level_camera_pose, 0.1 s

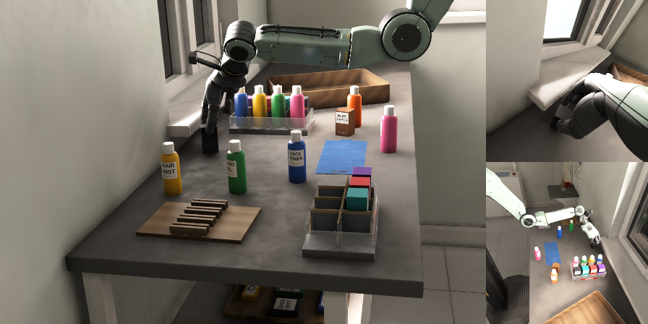R -108 407 1428, -27 96 -2, -10 0 100, 30, tips 20 32 148, 31 80 150, 8 80 150, -13 48 75. Base. Camera 482, -2 34 94, 100 6 0
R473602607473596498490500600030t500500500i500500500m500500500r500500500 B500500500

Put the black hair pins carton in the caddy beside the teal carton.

R476598606473596498493500600015t501509498i499494499m500494498r500500497
